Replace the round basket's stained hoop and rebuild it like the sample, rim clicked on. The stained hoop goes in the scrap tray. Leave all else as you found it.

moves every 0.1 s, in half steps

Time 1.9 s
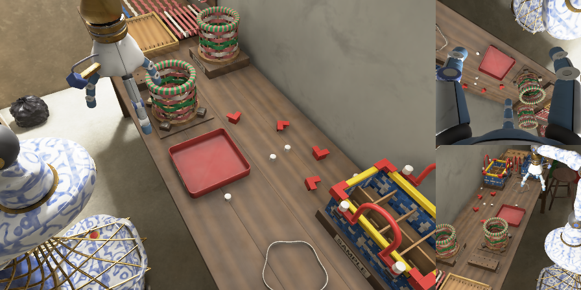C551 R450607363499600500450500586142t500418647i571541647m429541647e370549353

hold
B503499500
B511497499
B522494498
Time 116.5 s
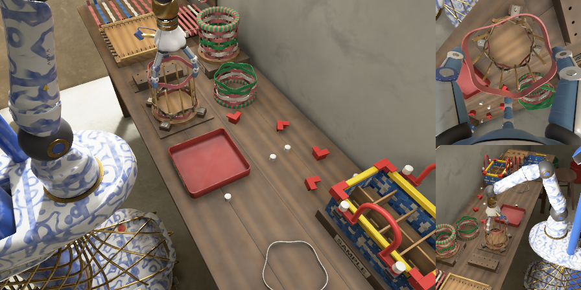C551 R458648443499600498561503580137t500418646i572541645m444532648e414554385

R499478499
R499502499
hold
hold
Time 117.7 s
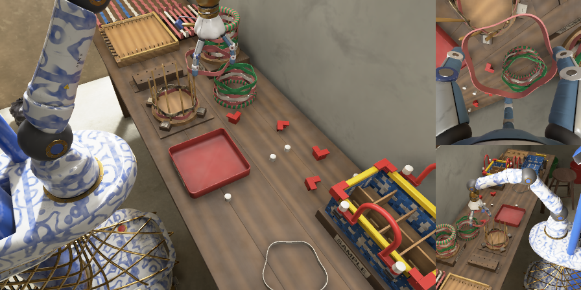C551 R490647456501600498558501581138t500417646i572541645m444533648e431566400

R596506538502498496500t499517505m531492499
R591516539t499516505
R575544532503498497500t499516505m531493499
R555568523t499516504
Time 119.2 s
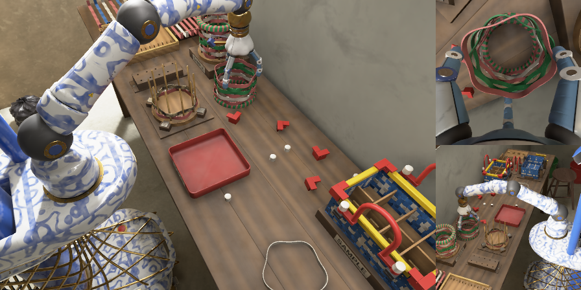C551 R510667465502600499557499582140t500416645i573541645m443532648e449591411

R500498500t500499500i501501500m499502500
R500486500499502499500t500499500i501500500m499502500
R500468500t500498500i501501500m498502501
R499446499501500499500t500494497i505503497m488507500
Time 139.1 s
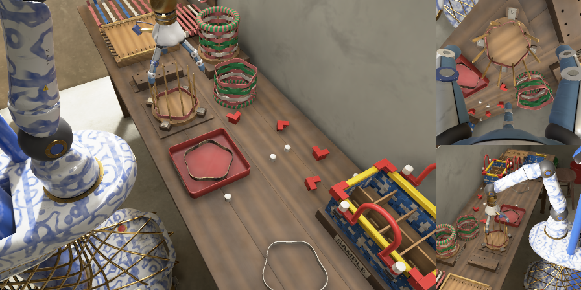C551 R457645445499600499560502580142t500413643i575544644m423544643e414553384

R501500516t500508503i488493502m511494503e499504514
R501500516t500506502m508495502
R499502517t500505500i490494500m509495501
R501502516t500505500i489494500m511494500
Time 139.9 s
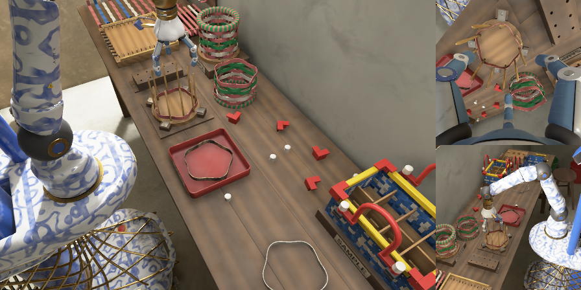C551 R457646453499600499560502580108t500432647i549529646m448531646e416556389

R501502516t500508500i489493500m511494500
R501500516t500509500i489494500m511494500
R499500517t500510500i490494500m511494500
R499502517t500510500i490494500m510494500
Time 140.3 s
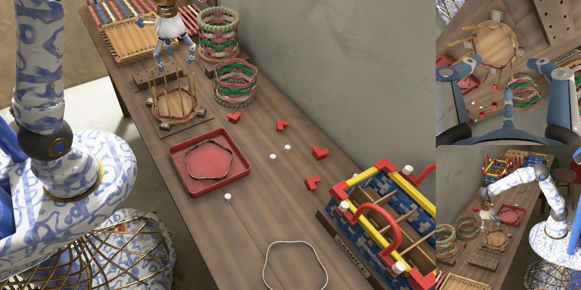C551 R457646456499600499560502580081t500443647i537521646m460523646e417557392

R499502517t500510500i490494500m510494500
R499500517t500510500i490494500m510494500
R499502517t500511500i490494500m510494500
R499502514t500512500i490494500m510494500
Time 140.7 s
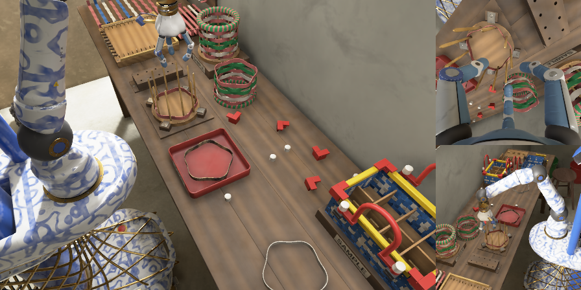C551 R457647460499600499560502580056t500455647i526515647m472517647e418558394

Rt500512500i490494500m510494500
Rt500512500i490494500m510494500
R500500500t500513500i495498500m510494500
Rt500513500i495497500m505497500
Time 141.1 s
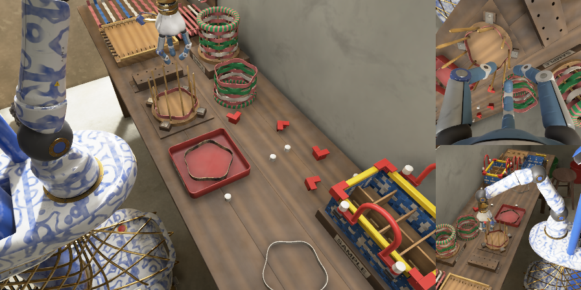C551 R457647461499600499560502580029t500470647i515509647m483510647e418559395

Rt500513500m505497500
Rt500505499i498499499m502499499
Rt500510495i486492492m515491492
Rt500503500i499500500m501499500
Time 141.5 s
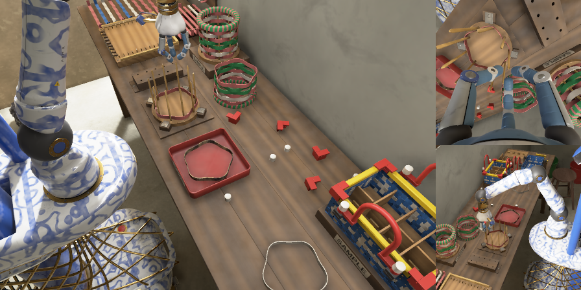C551 R457647461499600499560502580013t500482646i511506645m489507645e418559395

Rt500506498i494496497m506496497
Rt500513494i485492490m515492490
Rt500499501i504502502m496503502
Rt500500501i499500500m502500500
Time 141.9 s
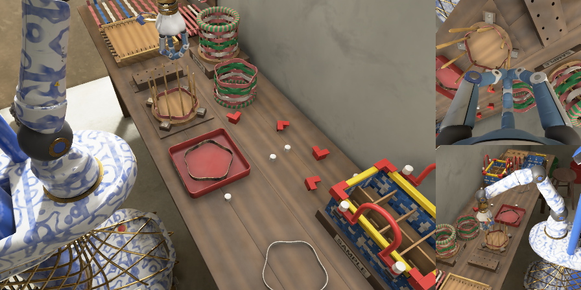C551 R457647461499600499560502580000t500490643i506502643m494502643e418559395

Rt500500501i496499499m504499499
Rt500501502i500501502m500500502
Rt500501502i500501503m500500503
Rt500501502i499501503
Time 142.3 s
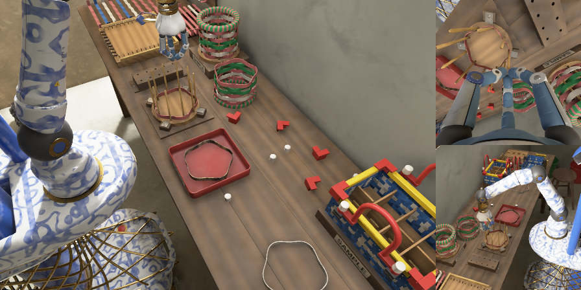C551 R457647461499600499560502580003t500488646i508504646m492504646e418559395

Rt500504501i497499501m503499501
Rt500505500i496498500m504498500
Rt500506499
Rt500508495i489493493m512494493
Rt500505498i493496496m508496496
Ri493496496
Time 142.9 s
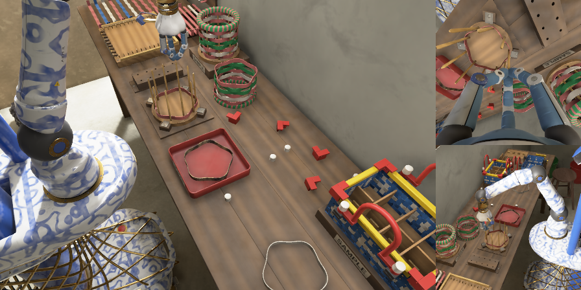C551 R457647461499600499560502580000t500492647i506503648m494503648e418559395

hold
Rt500505498
R500502500
R500512500m507496496
R500520500
R501520501m506496496
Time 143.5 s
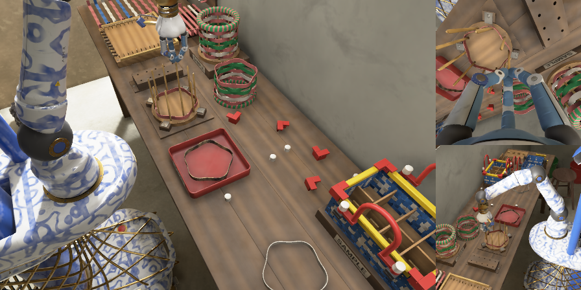C551 R457650461499600499560502580000t500492647i506503648m494503648e419559396

R500514500i494496496
R500510500t500504497
R500510500i496497497m504497497
R500514500t500504497i494496496m507497496
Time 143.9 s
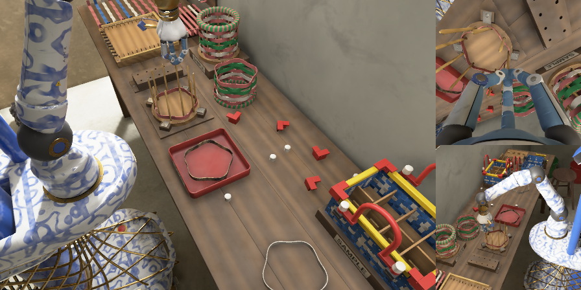C551 R457652461499600499560501580000t500494646i504502646m496501646e419559396

R500516500
Ri494496497
hold
R499516499t500504499i493496497m507497497
hold
R499514499
R500506500
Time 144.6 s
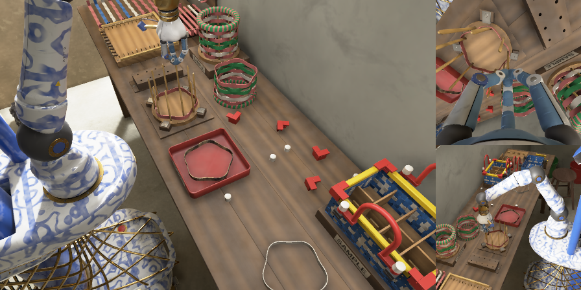C551 R457652461499600500560501580000t500495646i503502646m496501646e419559396

R500498500
R499490499
R499482496
R498476480t500505497i492495495m509496495
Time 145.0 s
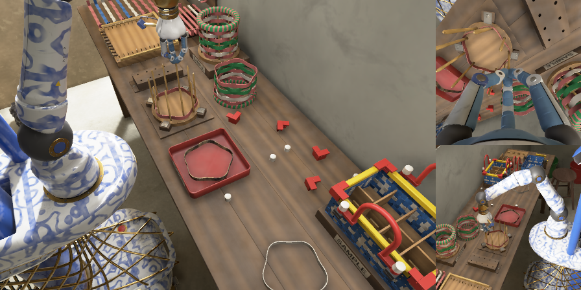C551 R457650461499600499560501580000t500493647i505503647m494502647e419559395

R495478462t500507497i490494494m511495494
R492488440t500508496i489494493m512494493
R491496427t500509495i488493492m514494492
R491500422t500510494i486492491m515493490
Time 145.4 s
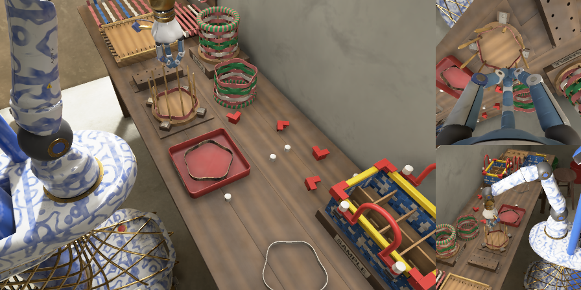C551 R455647449499600499560501580000t500493647i505503647m494502648e414554386

R488500422t500511494i485491490m516492490
R488500422t500504498i494496496m507497496
R491500424t500503498m506497496
R492500440i495496496
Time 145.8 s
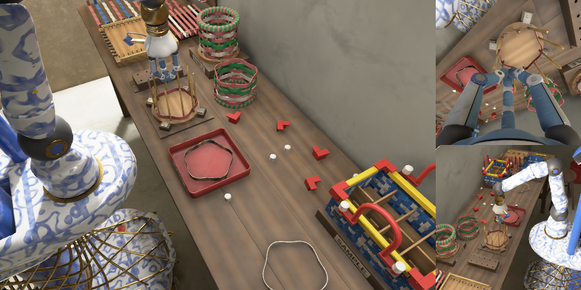C551 R453647432499600500560501580000t500492647i506503647m493503648e406550375

R495500459i495496497
R498500480
R500500494
R500500500
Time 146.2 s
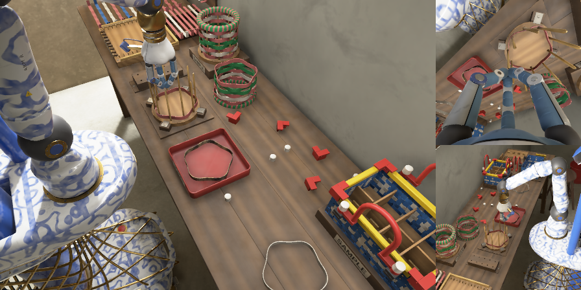C551 R452647426499600499560501580000t500492647i506503647m493502647e403549372

hold
R500502500
R500512500
R500520500
R500518503
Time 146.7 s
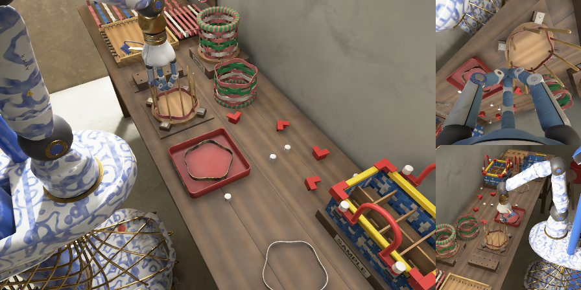C551 R452649426499600499560502580000t500492647i506503647m493502647e404550373

R500512500
R500508497
R502506496
R502506496i496496497m505497497
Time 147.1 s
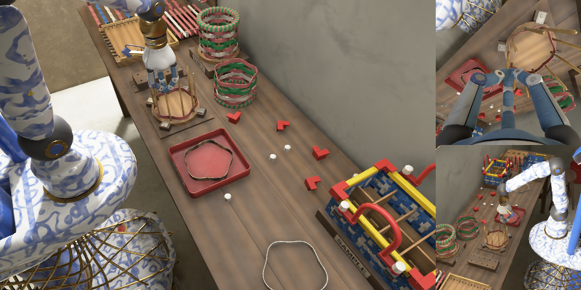C551 R452651426499600499560502580000t500493646i504501646m495502646e405550373

R501510499t500505498i494497496m507496496
R500514500i494497496
R500516500
hold
Ri493496497
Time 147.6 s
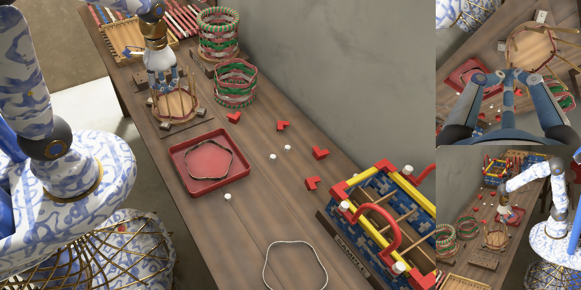C551 R453652426499600499560501580000t500495645i504502646m497502646e405550373

Rm505496497
Rt500504499m507496497
R499514499
R499508499
R499500499
R499494499
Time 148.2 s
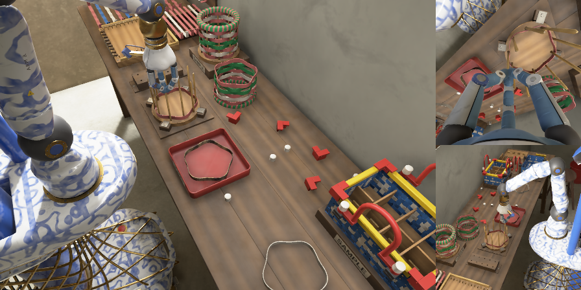C551 R453651426499600499560501580000t500494646i505502647m496503647e405550373

R500488500i492496495
R500480500m508495495
R502476496t500503498i492497496m506496496
R511478482500496500500t500479506i514509504m484508504
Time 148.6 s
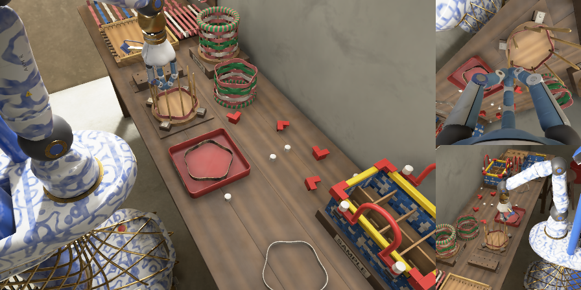C551 R453647425499600499560501580000t500492647i506503648m495504648e404549372

R524482464500494500500t500440504i553531502m446531502
R541490438500492500500t500416492i573543492m426542492
R554498416500488500500t500437489m437536488
R558500410500486500500t500463486i538523485m462522485
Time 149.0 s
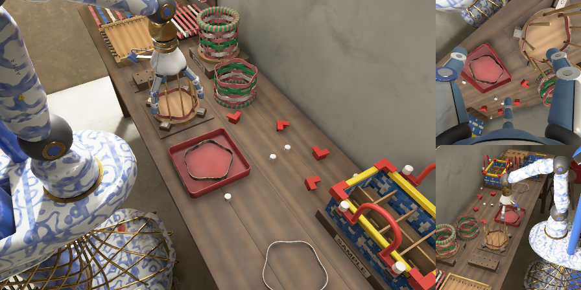C551 R463645410498600500553501585142t500414643i573542645m427542644e402549368

R561500410499486499500t500485492
R561500410499486499500t500492496i507504495
R560500408497486500500t500496498
R560500408497488500500t500498499
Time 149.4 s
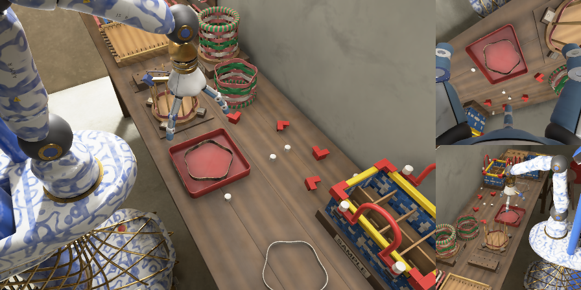C551 R476645390498600500544501590142t500403638i583548638m418547638e405549367

R560500408499488499500t500501500
R560500408499486499500
R558500410499486499500
R560500408499486499500
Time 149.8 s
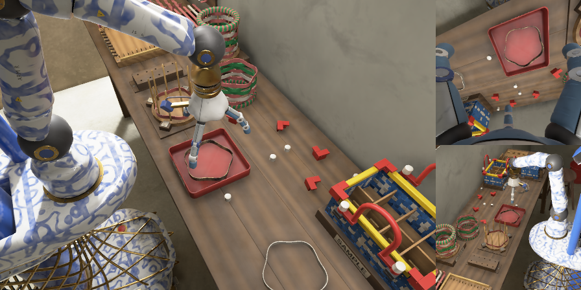C551 R489645370498600500534500594142t500404638i583548638m418548638e414551367

R561500410496486498500
R561500410497488500500
R558500410499488499500
R558500410499486499500
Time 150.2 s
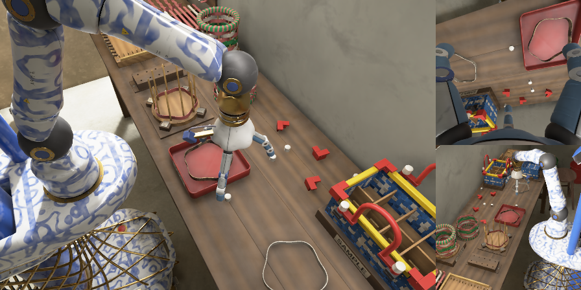C551 R502645350498600500524501597142t500404638i583548638m418548638e426555365

R560500411499486499500
R561500410499486499500
R560500408499486499500
R558504410499486499500
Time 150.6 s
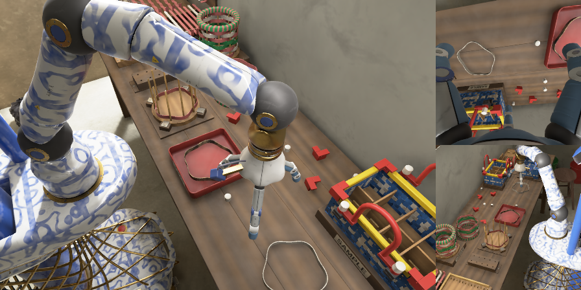C551 R516645330498600499514501599142t500404638i583548638m418548638e441562359

R560510411499488499500
R558522415499488499500
R555538421499488499500
R547560430500490497500
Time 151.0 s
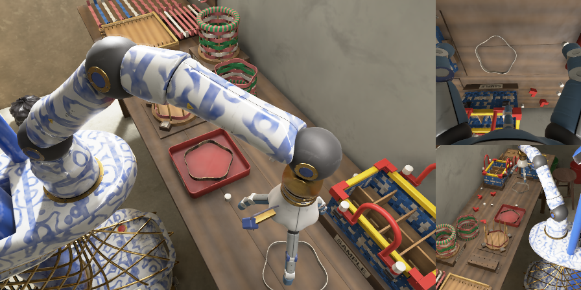C551 R528652311498600499504501600142t500404638i583548638m417548638e455575348

R541578444500492497500
R529592463499494499500
R518594478
R510576491
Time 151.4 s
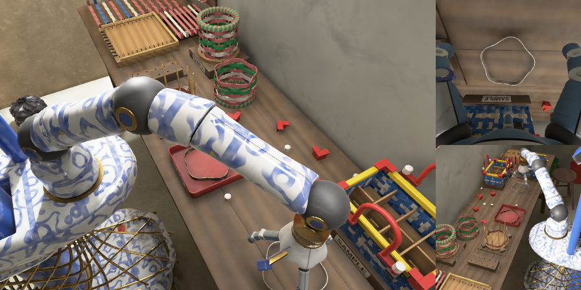C551 R533671303498600499501501600142t500404638i583548638m417548638e464589341

R503552497
R501526501e505506509
hold
R500500503
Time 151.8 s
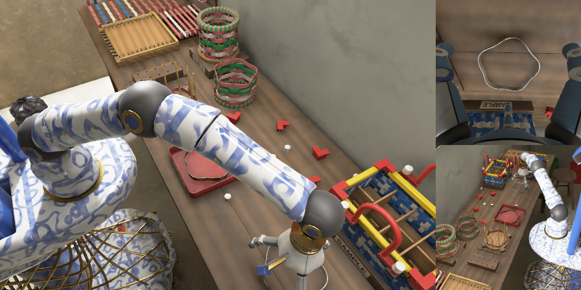C551 R534676303499600499501501600142t500404638i583548638m417548638e465591341

hold
R503502500500498500500
R510516502
R517532504500498500500
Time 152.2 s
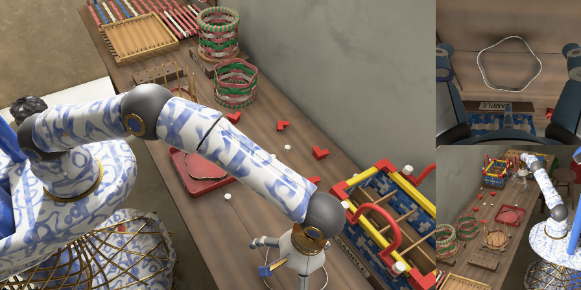C551 R534678304499600499500501600142t500404638i583548638m417548638e466593341

R519546507501498499500
R518550505501498499500
R510538502500498500500
R503524500
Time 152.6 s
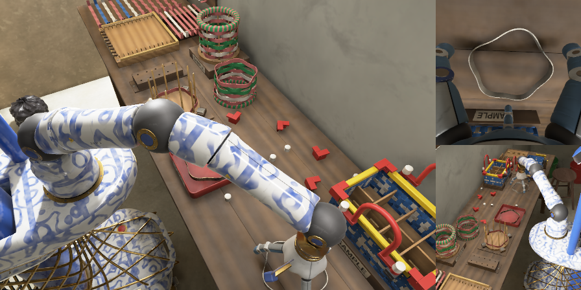C551 R538688305498600500498500600142t500404638i583548638m417548638e469600340

R500510500
hold
hold
Rt500504503i497498502m502499502
Rt500510507i492496506m507496506
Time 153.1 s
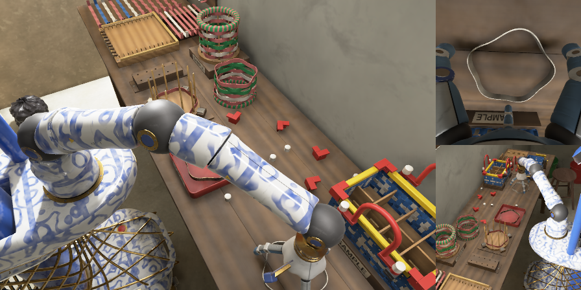C551 R538689305499600500498500600142t500406639i582547639m418547639e469600340

Rt500513508i490494508m510494508
Rt500512506i490495507m511494507
Rt500510503i489494504m512493504
Rt500507501i488493502m512493502
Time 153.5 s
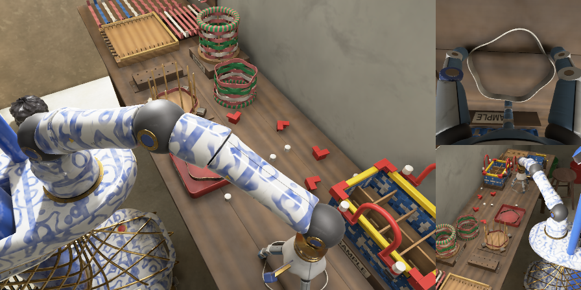C551 R538689305499600500498500600142t500420647i570541646m431540647e469600340

Rm510494501
Rt500496499i498499501m502499501
Rt500502501i487493505m512494505
Rt500511504i476487507m523488506
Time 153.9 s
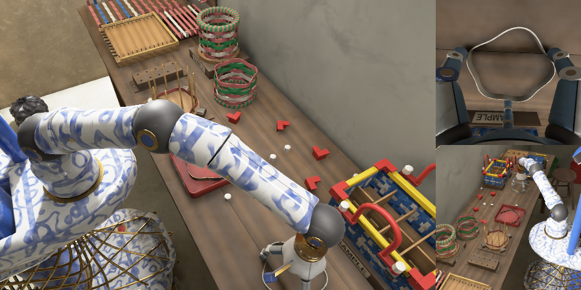C551 R538689305499600500498500600141t500419646i567538647m433537647e469600340

Rt500517504i469483505m531483504
Rt500517504m531485504
Ri470486504
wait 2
R500486500
R500466500
